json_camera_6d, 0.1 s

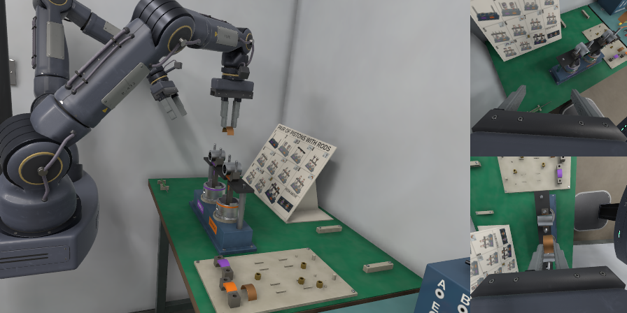R -18 -95 979, -10 96 25, -92 1 -39, 20. L -202 -150 1220, 48 87 11, -21 23 -95, 92. Base. Camera 484, 10 -96 -25
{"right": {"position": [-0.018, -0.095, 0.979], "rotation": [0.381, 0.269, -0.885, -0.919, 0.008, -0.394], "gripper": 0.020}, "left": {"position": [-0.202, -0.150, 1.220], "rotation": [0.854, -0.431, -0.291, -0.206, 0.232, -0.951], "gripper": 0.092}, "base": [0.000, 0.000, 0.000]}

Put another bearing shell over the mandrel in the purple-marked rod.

{"right": {"position": [-0.033, -0.099, 1.030], "rotation": [0.380, 0.273, -0.884, -0.920, 0.011, -0.393], "gripper": 0.000}, "left": {"position": [-0.201, -0.150, 1.220], "rotation": [0.854, -0.431, -0.291, -0.207, 0.232, -0.951], "gripper": 0.092}, "base": [0.000, 0.000, 0.000]}
